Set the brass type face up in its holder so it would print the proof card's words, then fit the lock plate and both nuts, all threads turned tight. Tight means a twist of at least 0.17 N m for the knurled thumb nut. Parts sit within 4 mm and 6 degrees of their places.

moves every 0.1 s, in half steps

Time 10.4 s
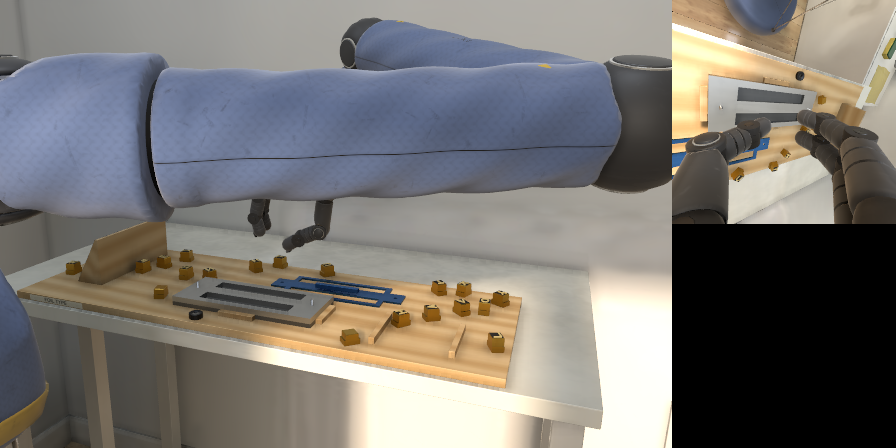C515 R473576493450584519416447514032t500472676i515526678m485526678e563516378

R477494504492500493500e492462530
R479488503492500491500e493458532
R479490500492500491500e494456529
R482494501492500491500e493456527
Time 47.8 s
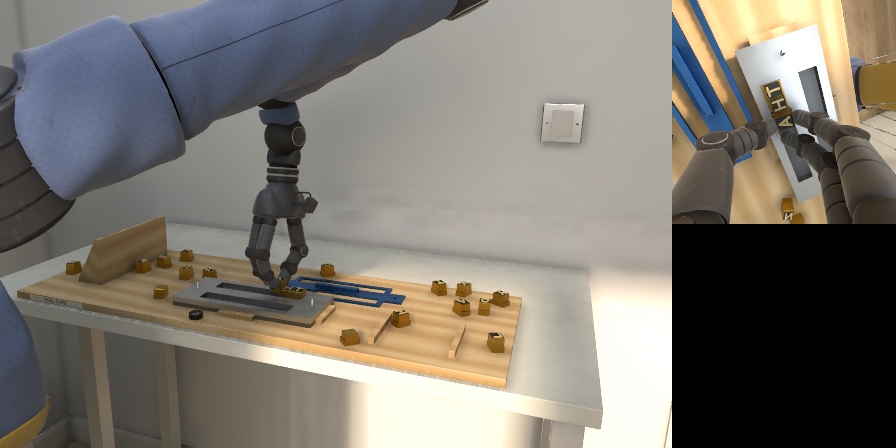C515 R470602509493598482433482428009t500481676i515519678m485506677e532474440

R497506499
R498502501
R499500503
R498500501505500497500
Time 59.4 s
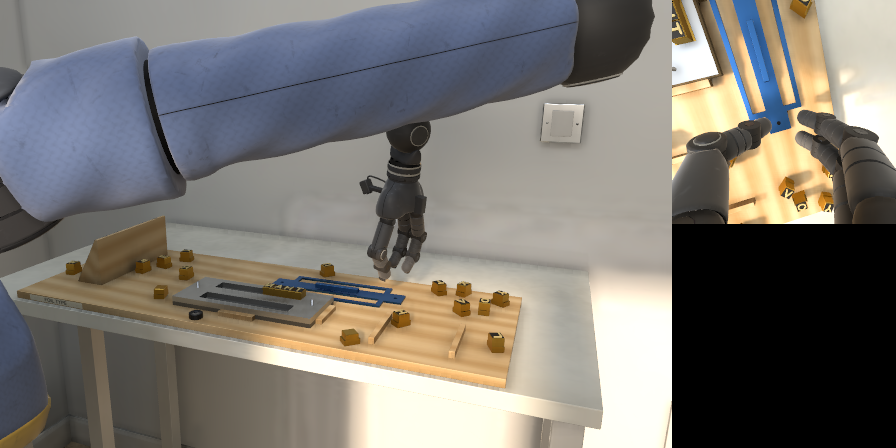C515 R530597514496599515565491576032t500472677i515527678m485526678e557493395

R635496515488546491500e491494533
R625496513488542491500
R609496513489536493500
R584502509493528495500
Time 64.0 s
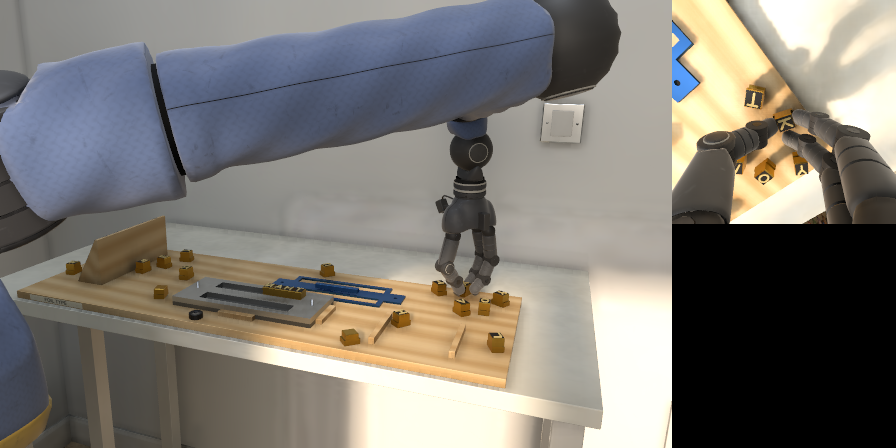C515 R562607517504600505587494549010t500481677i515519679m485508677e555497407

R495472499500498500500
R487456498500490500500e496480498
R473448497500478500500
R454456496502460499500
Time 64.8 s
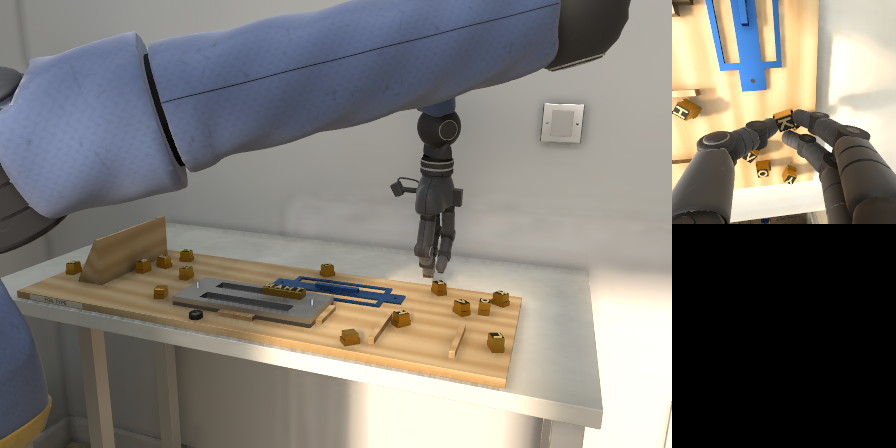C515 R542597516501600509537492593010t500481677i515519679m485508677e554489402

R405496495504408502500e497490502
R407496495502408503500
R406498494502410503500
R406498496502410503500e491490521
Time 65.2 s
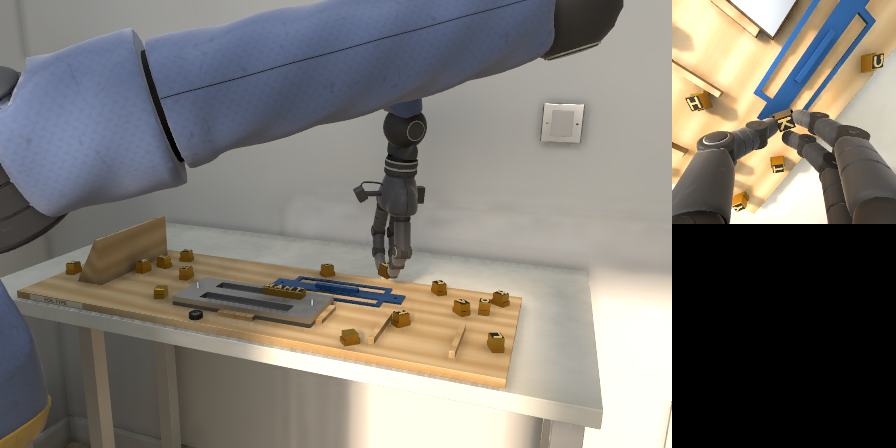C515 R523597515494599509471490595010t500481677i515519679m485508677e553486403

R405496495502408503500e486484529
R406496496500408504500e484484537
R404496497500408504500e481484543
R406496496500408504500e476482551
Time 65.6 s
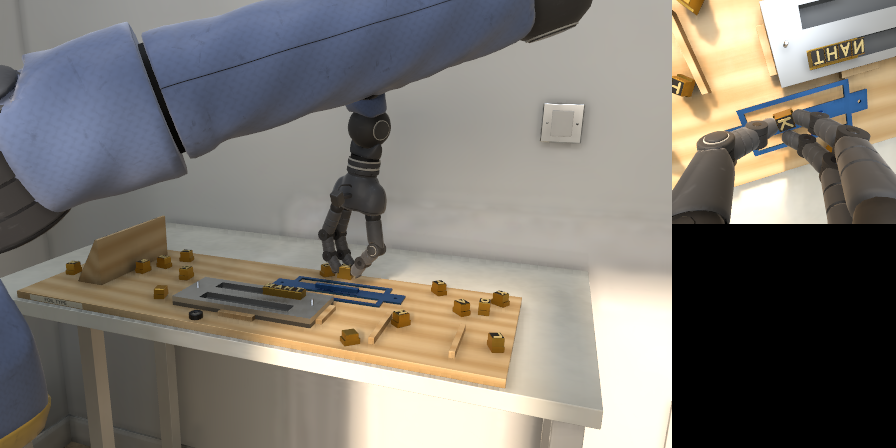C515 R503597514487599503417488555010t500481677i515519679m485508677e550482411

R406496496500410504500e470478556
R406496496498410504500e463474565
R404496497498408504500e457470571
R404496497498408504500e450470577
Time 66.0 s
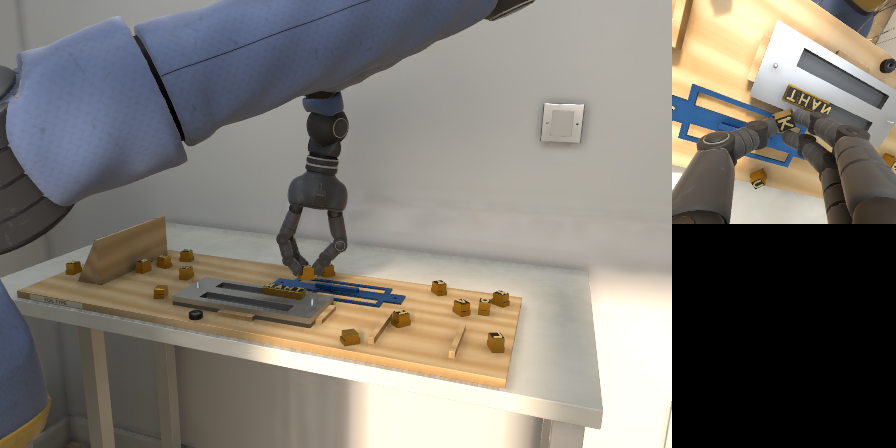C515 R483597513486599493401486491010t500481677i515519679m485508677e542475424

R406496496498410504500e447470577
R412496495497416502500e445472573
R422496496497426502500e446474566
R439502498498444501500e454480552
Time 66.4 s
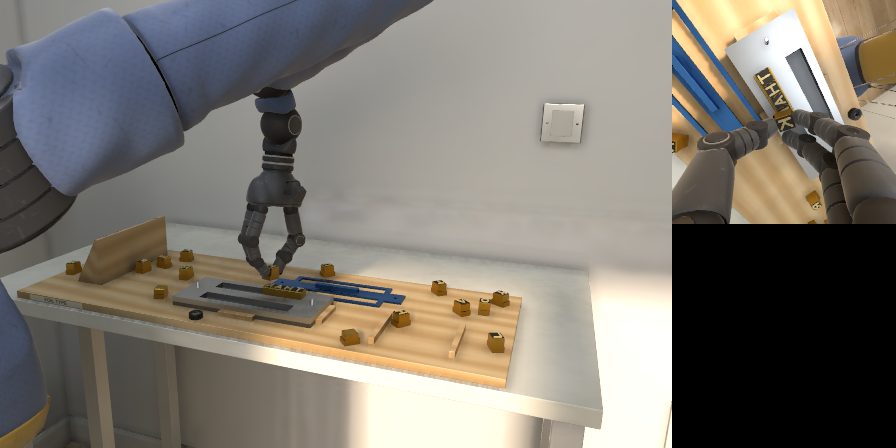C515 R465597512492598484423484438010t500481677i515519679m485508677e530468440

R455508498498460501500
R475514496498476501500
R487514498
R496508500501498502500
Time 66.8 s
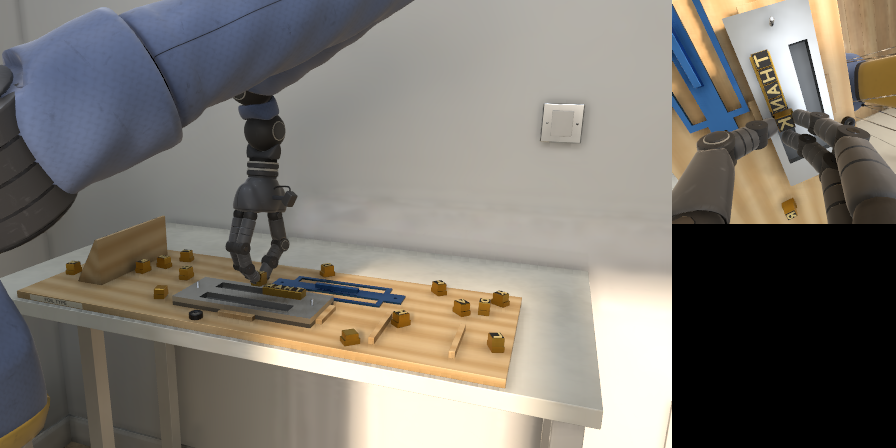C515 R461600512494598482434483427010t500481677i515519679m485508677e525467446

hold
R497496499
hold
R497498499
R497504499499502498500
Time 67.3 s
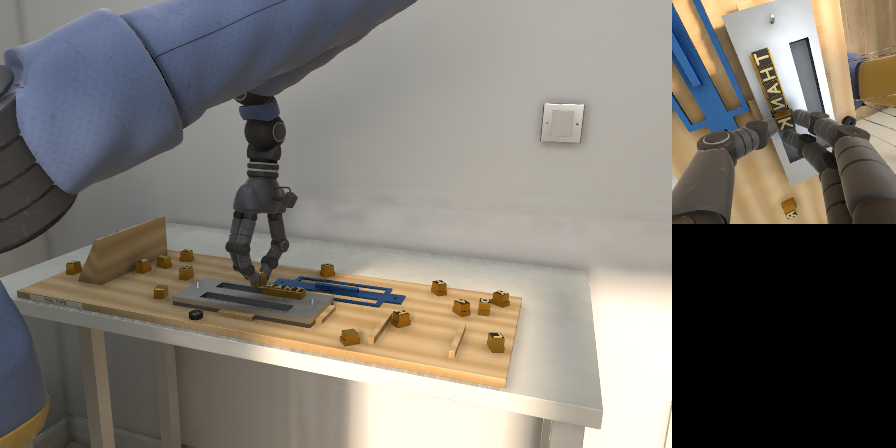C515 R461600512494598483434483427010t500481677i515519679m485508677e525468446

R500508500
R500508500
R498506501
R498504501
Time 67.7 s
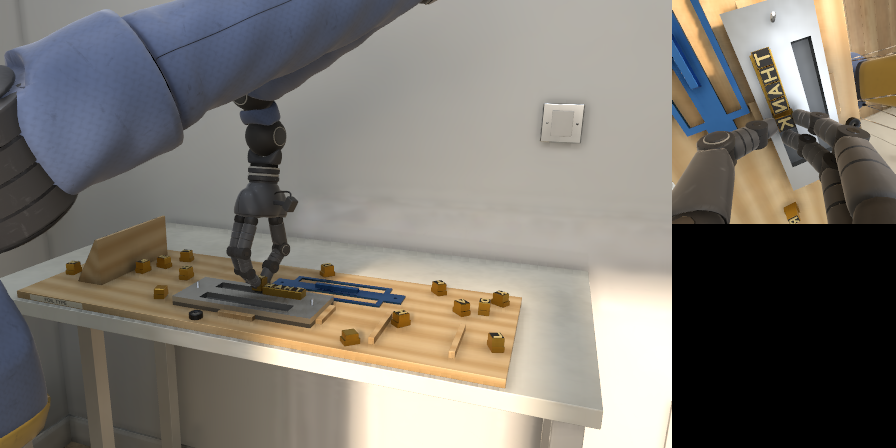C515 R461602512494598482433483428010t500481677i515519679m485508677e525469447

R498502501
R497500499505500497500
R496500498511500496500
R497500495513500495500
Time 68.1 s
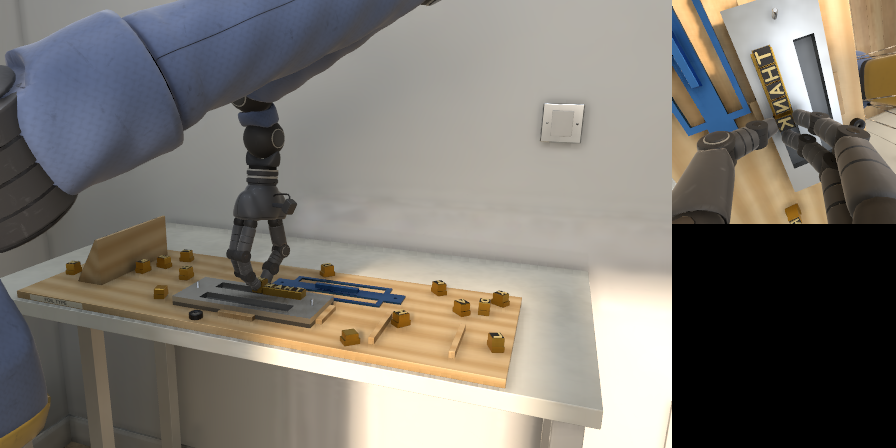C515 R461603512495599485433485427009t500482677i515519679m485508677e526469446

R499500494513500495500
R497500495511500496500
R498500497i500493498
hold
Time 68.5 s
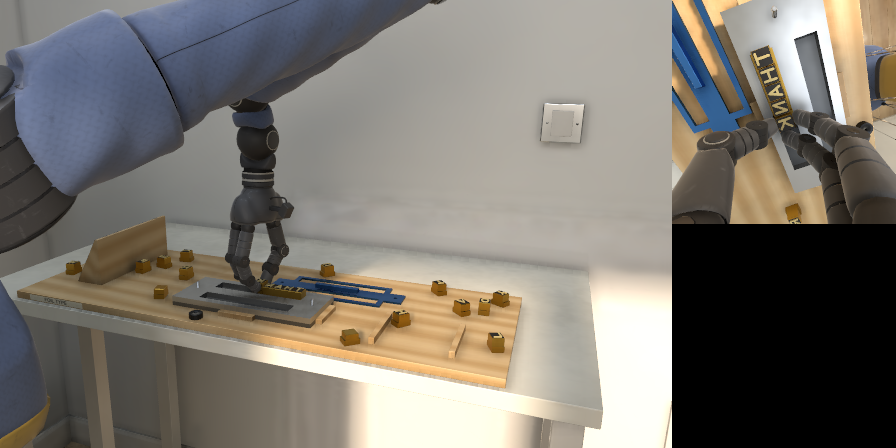C515 R461604512498600493433494426009t500482676i515519679m485508677e528469443

hold
R497500499502502499500t500503499i500494498
Rt500501500i500498500
R499498498500500500500t500499500i500501500m500501500
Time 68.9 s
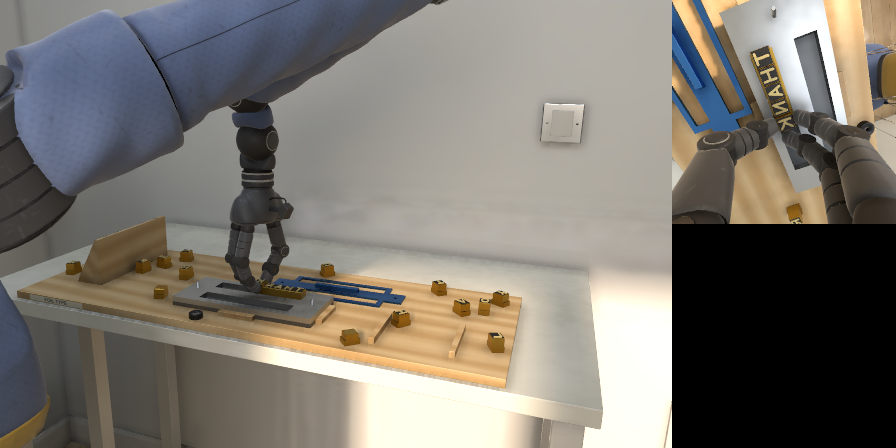C515 R461604512498600494432495427009t500482676i515520679m485508677e528469443

Rt500497500i500502500m500503500
R495490499t500496500i500503499m500504500
R490482499500498500500t500495500i500504499m500505500
R477480500500494500500t500492500i500507499m500515500
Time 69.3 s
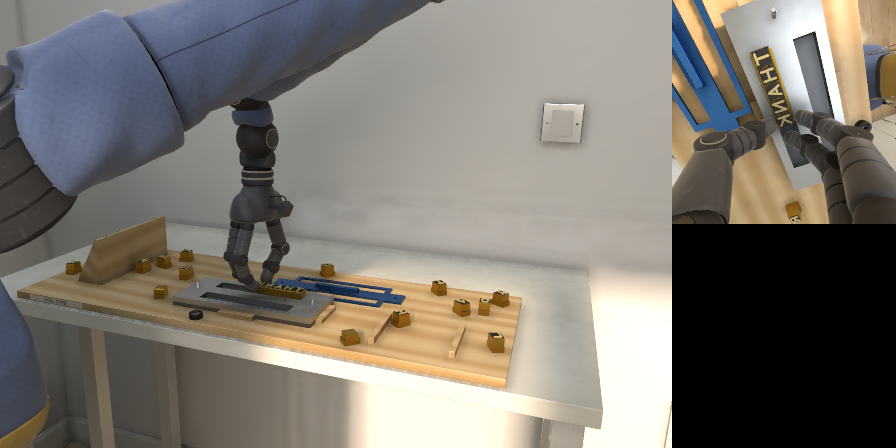C515 R461603512498600494432494427015t500479676i515522679m485511677e528468443

R459482501500492500500i500504500m500514501e479488519
R436488502500488500500m500511501e468486532
R416494502500482500500
R396498504500478500500
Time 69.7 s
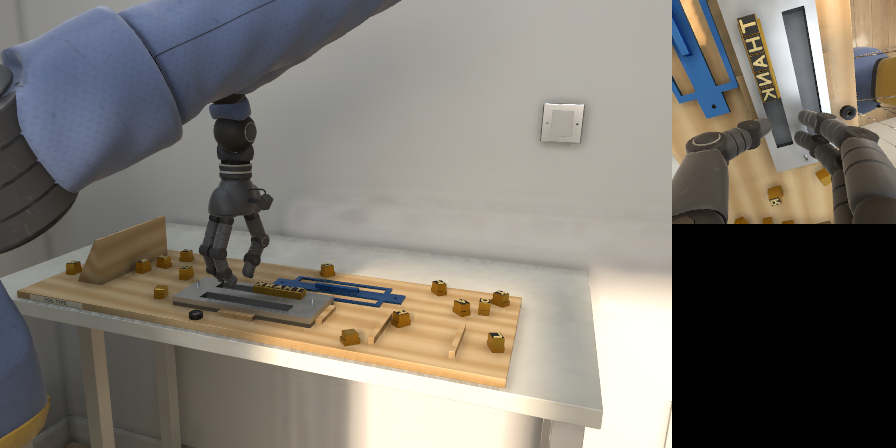C515 R449600512499600494440494420032t500472676i515527678m485525678e521465449

R383498505500474500500e435496567
R380498504500474500500m500501500e429494569
R388498502500476500500e432496562
R407498503499480503500e443500549
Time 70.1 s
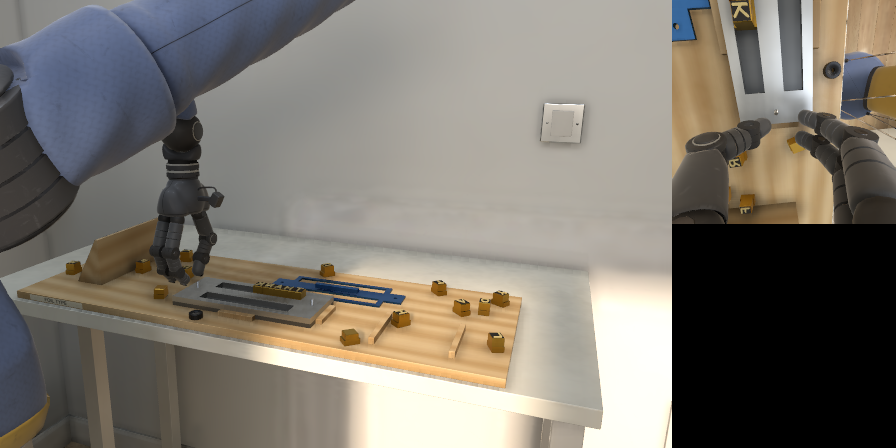C515 R425600513500600494455495411032t500472676i515527678m485526678e505464464

R425498502499484503500
R448496502501490502500
R468498500500494500500
R486498499
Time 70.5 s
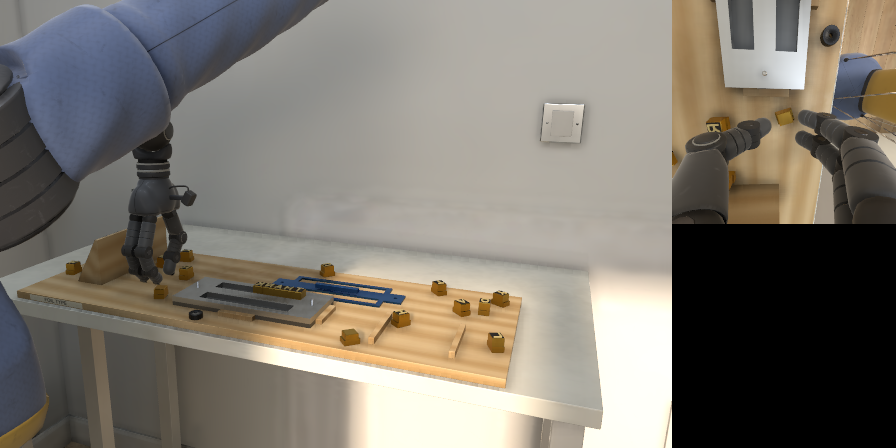C515 R413600513500600493463494407032t500472676i515527678m485527678e497463470

hold
hold
hold
R495510499t500501500i500498499m500499500
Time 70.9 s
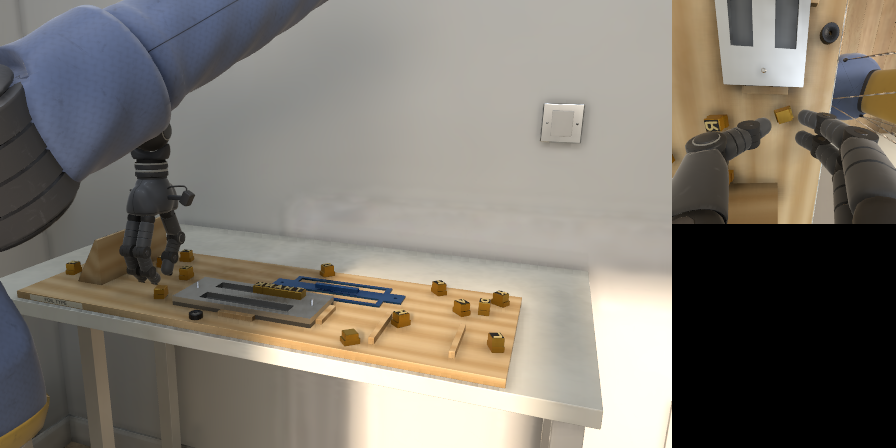C515 R413600513500600493464494407032t500472676i515527678m485527678e497463470

R493524500t500504499i500496499m500497499
R493528500t500501500i500499500m500499500
R497524499t500503499i500497499m500497499
R499516498t500500501i500499500m500500501
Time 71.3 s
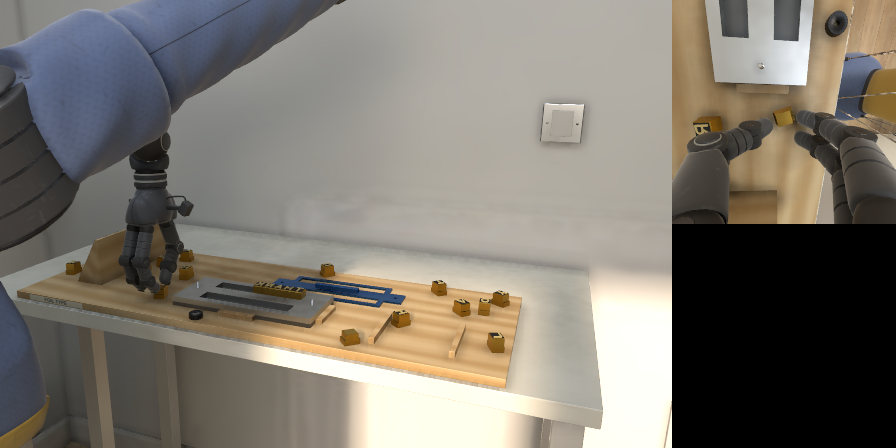C515 R412605513500600493464494407028t500474676i515525678m485525678e496467473

R499512498t500503500i500497500m500498500
Rt500498501i500501501m500501501
Rt500499500
Ri500501500
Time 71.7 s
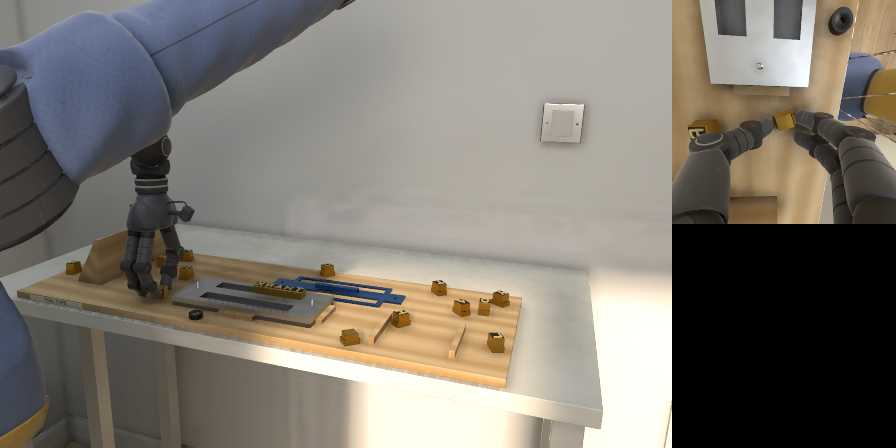C515 R412607513500600493464494407028t500474676i515524678m485525678e496469474

hold
R497498499t500504500i500495500m500495500
Rm500494500
Rt500504500i500495500
Rt500504501i500495500m500494500
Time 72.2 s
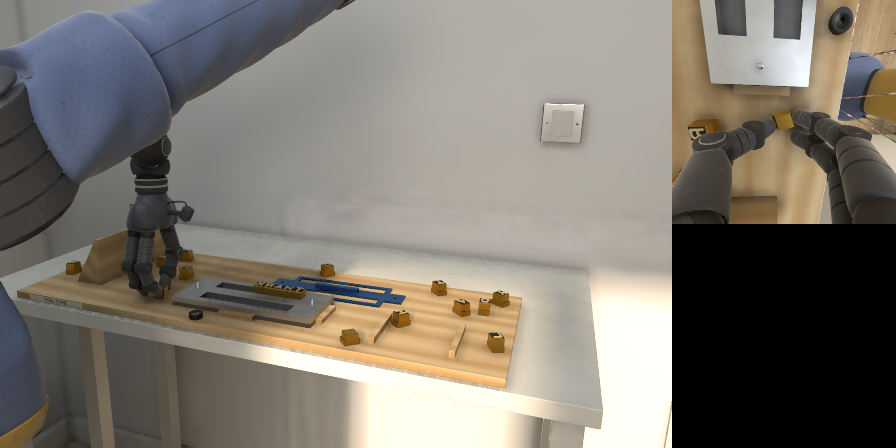C515 R412607513500600493464494407019t500478676i515520678m485519678e496469474

Rt500504501i500495500m500494500
Rt500500501i500499500m500494500
Rt500499499i500500499m500494499
Rm500494499
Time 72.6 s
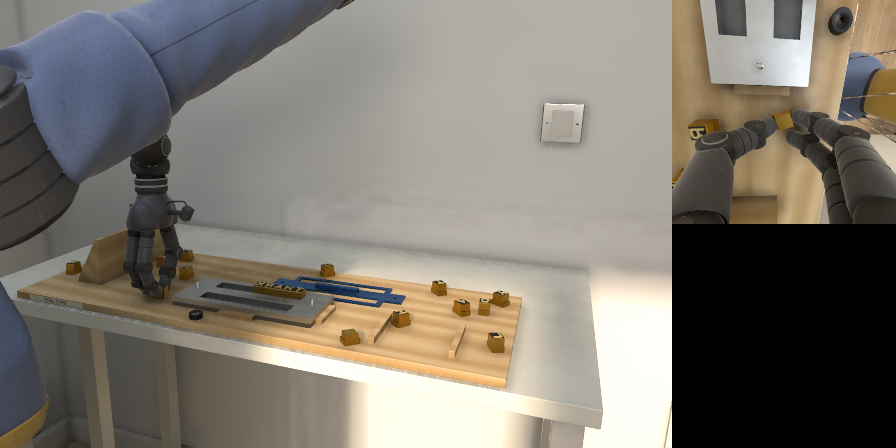C515 R412607513500600493464494407015t500479677i515519679m485513678e496468473

Rm500494499
Rt500501500m500499500
Rt500504499i500497499m500500499
Rt500505499i500496499m500499499
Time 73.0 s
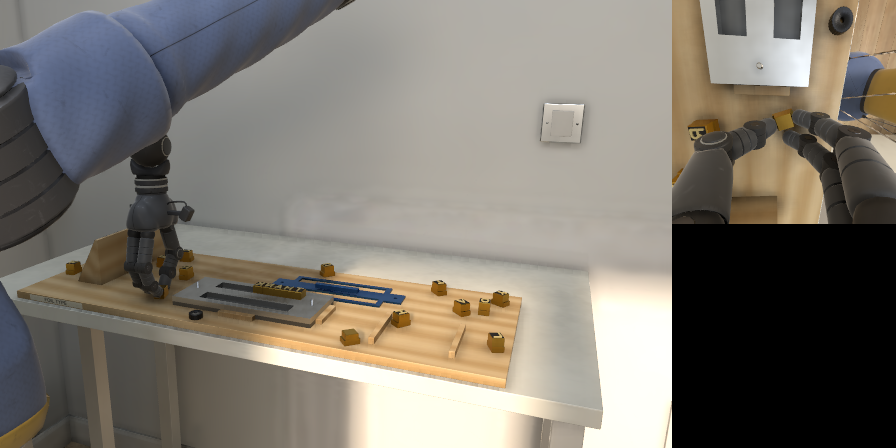C515 R412607513500600493464494407012t500480676i515519678m485509677e496469474

hold
Ri500495499
hold
Rt500504499
Ri500495498m500499500
hold
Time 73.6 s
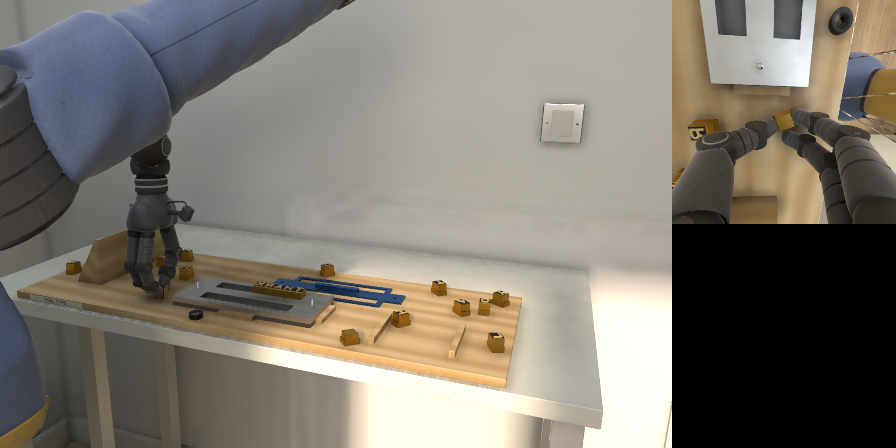C515 R412607513500600493464494407010t500481676i515519678m485507677e496469474

R497496499i500494498
R497488499
R499476498
R511460498500504500500e515478478
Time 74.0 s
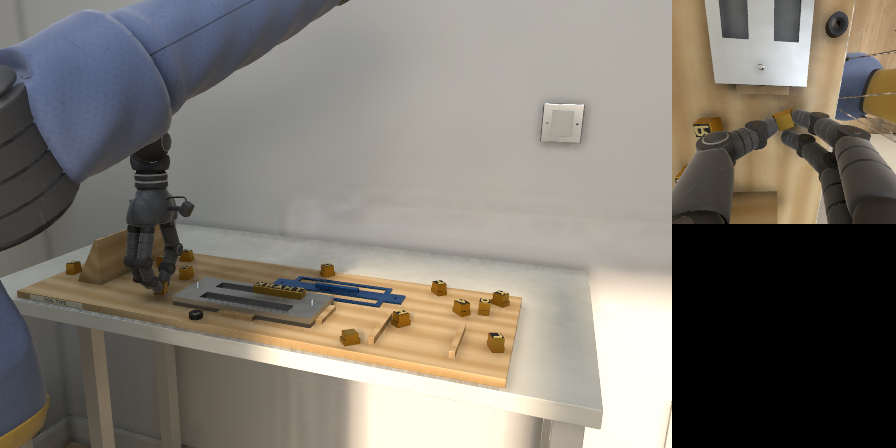C515 R412604513500600493463494407009t500481676i515519678m485507677e497467473

R530450499498508501500e524470465
R556456500496512500500
R578472499493518500500
R602488501491524501500
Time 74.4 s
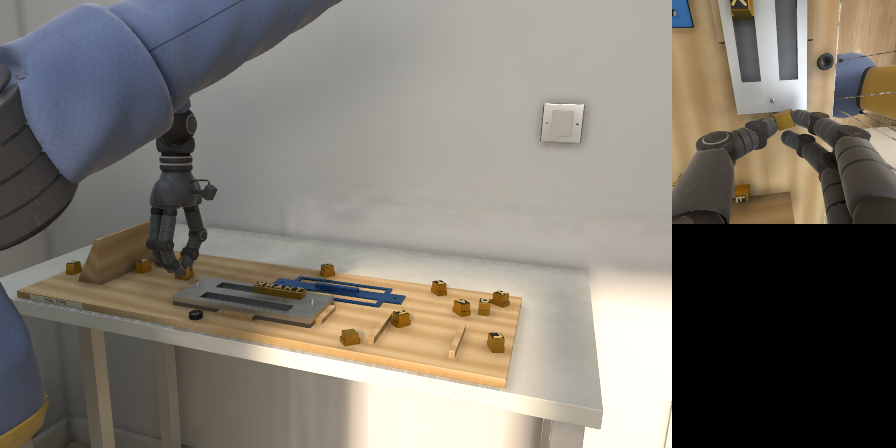C515 R426597513499599490453491412009t500481676i515519678m485507677e505463464

R619494503489528502500e568512442
R617498499489528502500e561514446
R601498500491526501500e552512454
R576504500495520499500
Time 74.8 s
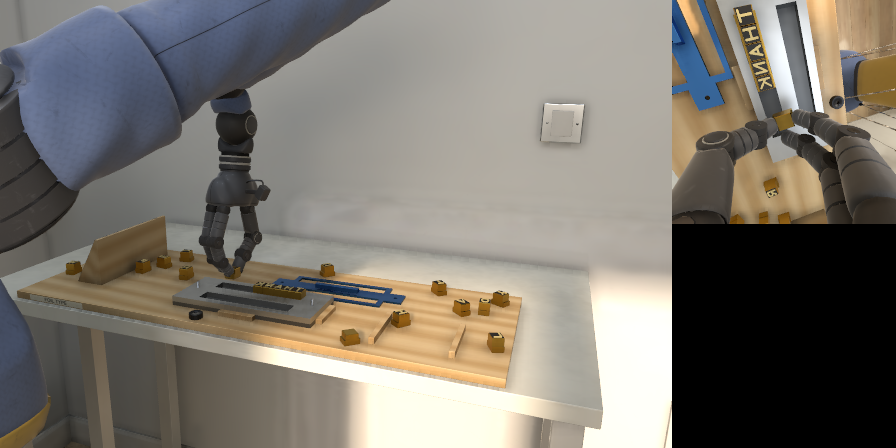C515 R450597514494599484437484424009t500481676i515519678m485507677e519465452

R553508500496512498500
R530514499497506499500
R509512499
R500506500
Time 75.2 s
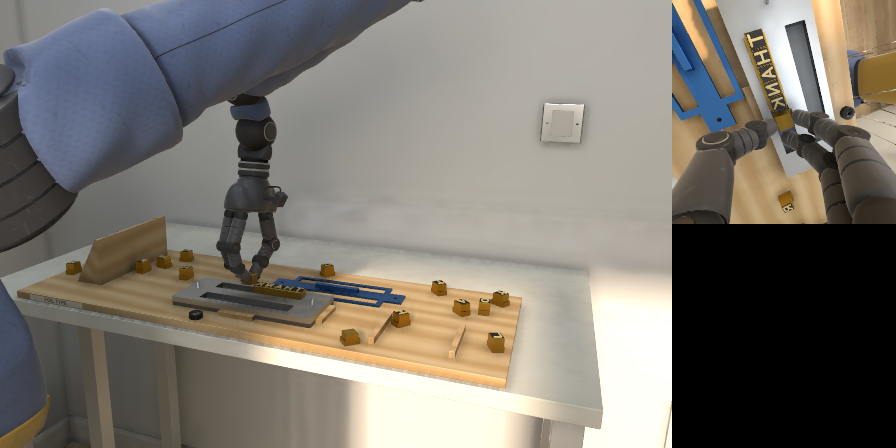C515 R456600514493598482434482427009t500481676i515519678m485507677e522468449

R497500499501500497500
hold
hold
R497502499500498500500
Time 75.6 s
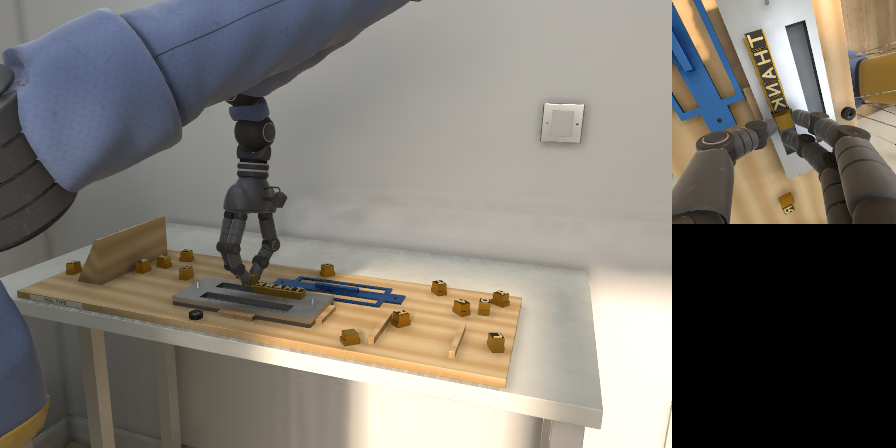C515 R456601514494598483434483427009t500481676i515519678m485507677e522468450

R496508498500494500500
R496508498
R497506499
R498504501
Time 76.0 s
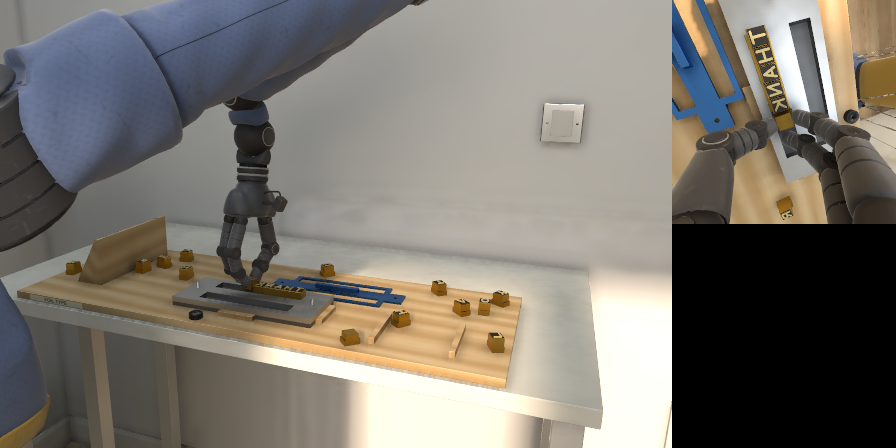C515 R456602514495598482436483425009t500481676i515519678m485507677e522469450

R498502501
R498500501505500497500
R498500497511500496500
R497500495513500495500
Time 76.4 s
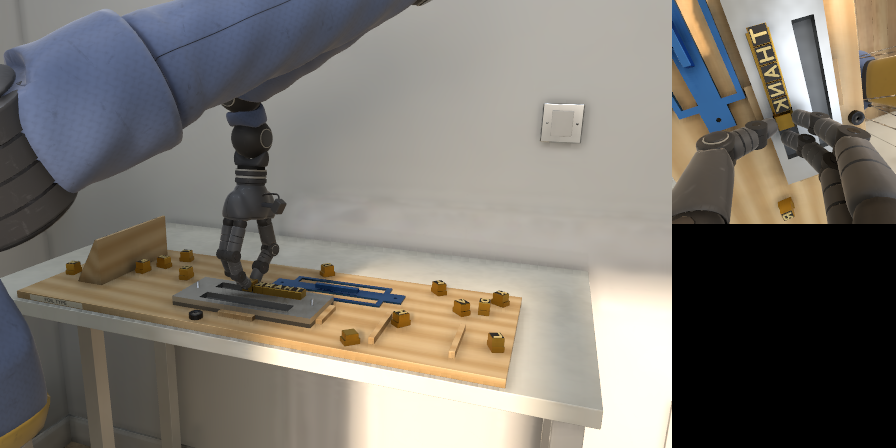C515 R456603514496599487436488424009t500481676i515519678m485507677e523469450

R499500494513500495500
R497500495511500496500
R497500495508500498500
hold
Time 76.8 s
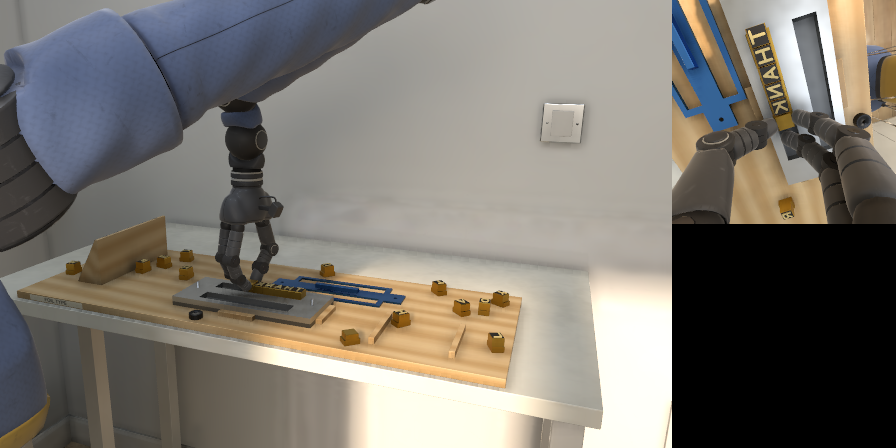C515 R456604513499600495435495424009t500481676i515519678m485507677e525469447

hold
Rt500503499i500496499
Rt500501500i500499500
Rt500499500i500501500m500501500
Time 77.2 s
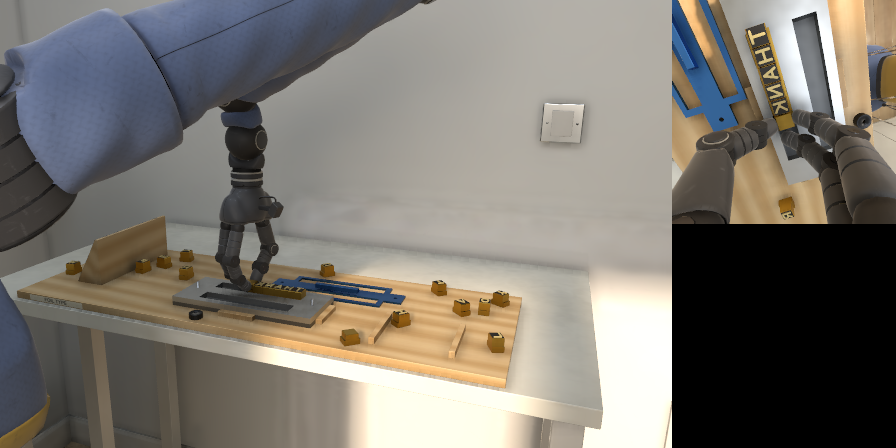C515 R456604513499600495435495424010t500481676i515519678m485507677e525469447

R499498498t500498500i500502500m500503500
R499490498t500496500i500503499m500504500
R503480498500502500500t500495500i500504500m500505500e499488491
R520474498500510500500t500492500i500507500m500516501
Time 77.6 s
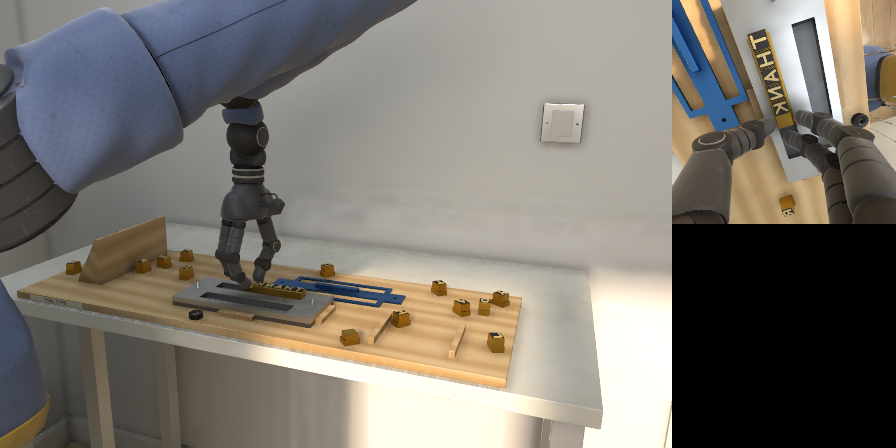C515 R457602513499600494434495425018t500476676i515523678m485512677e525467446

R540474498500520500500t500495500i500504500m500515501
R566484494500534500500
R588492493500544500500m500505501
R612498494500554500500e552522433
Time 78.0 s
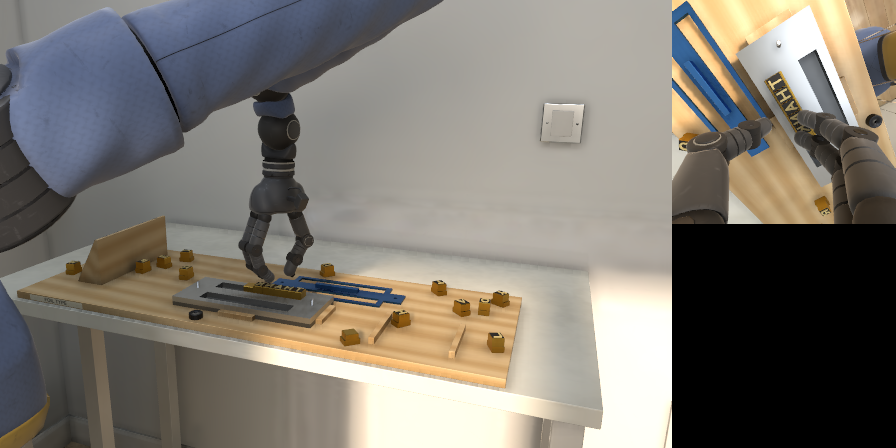C515 R470599512497600495419495441031t500472676i515526678m485525678e533469436

R625498493500562500500e552524426
R629496493500566500500m500501500e551528424
R631496492500566500500e547530429
R631496492499566498500e541530435
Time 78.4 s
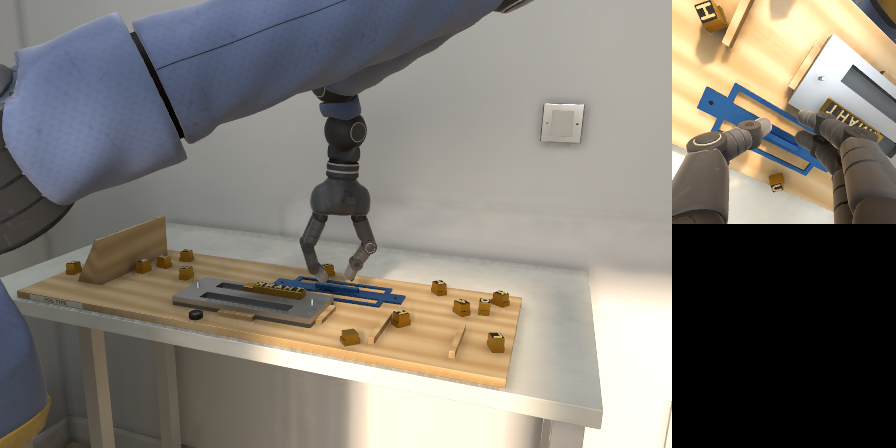C515 R502599511494600497401493491031t500472676i515526678m485526678e543474419

R631498492499566498500e535530441
R631498492501564497500e531530445
R631496492501564497500e527528450
R629496493501566497500e523528459
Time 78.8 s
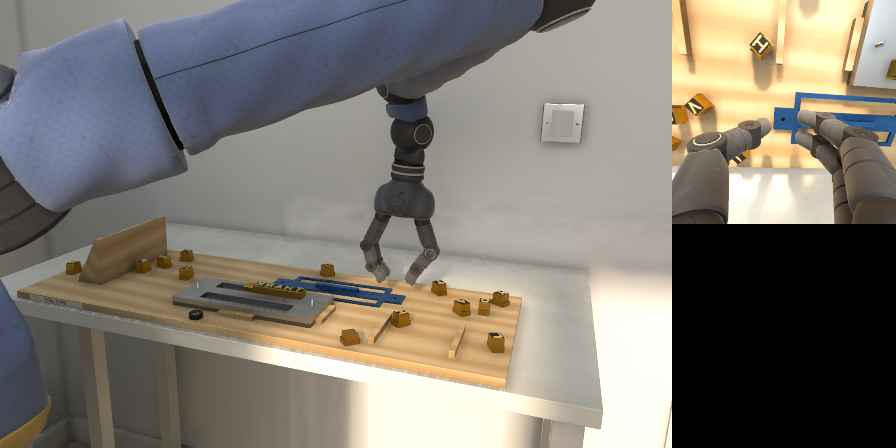C515 R527599510493600499406493532031t500472676i515526678m485527678e550479407

R629498493501566497500e520528466
R631496492501564497500e516526472
R629496493501564497500e512526481
R621496493501562497500e510524490
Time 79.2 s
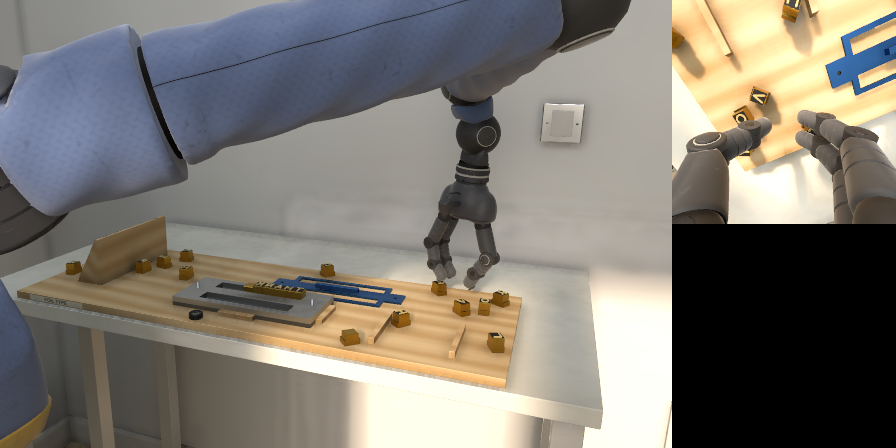C515 R560599508493600503436493577031t500472676i515526678m485527678e554484400

R610496495501556497500e506520499
R588496496501544497500
R563498496501532497500
R536500498501518497500
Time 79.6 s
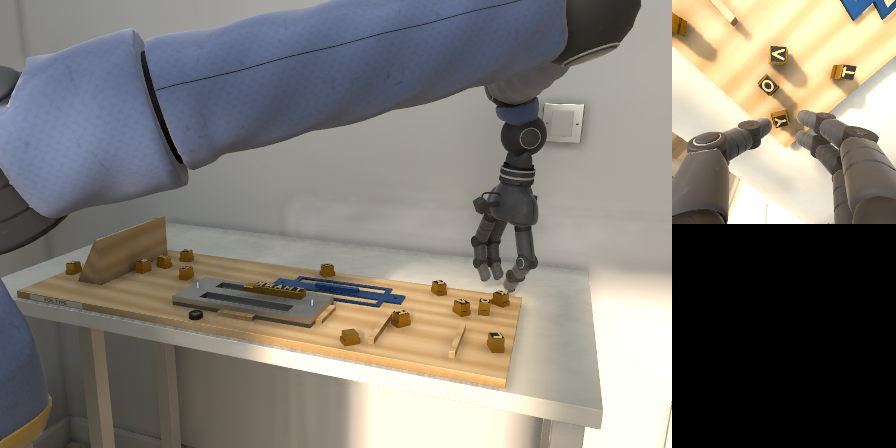C515 R576599507494600505460493592031t500472676i515526678m485527678e555488399

R516502500501510497500
R503502501
R497498499
hold
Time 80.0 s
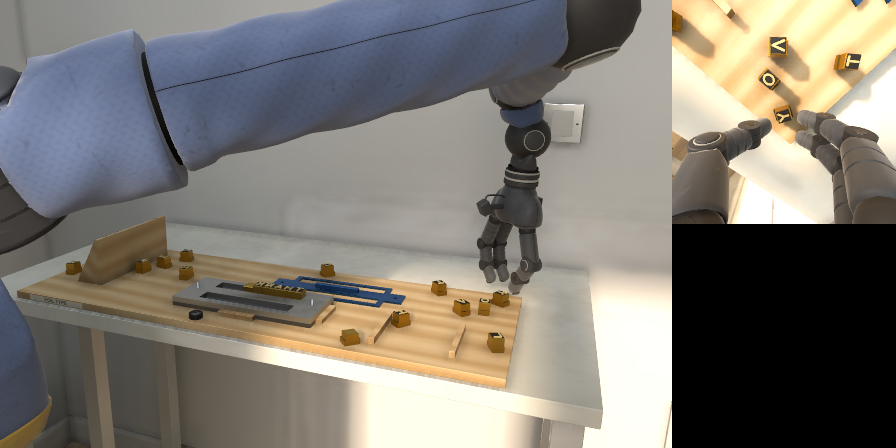C515 R579600507496600505465494593031t500472676i515526678m485527678e555489399

R497496499
R497498499m500499500
R497508499t500503499i500497499m500497499
R497518499t500501500i500499500m500499500
R499524498t500503499i500498499m500498499
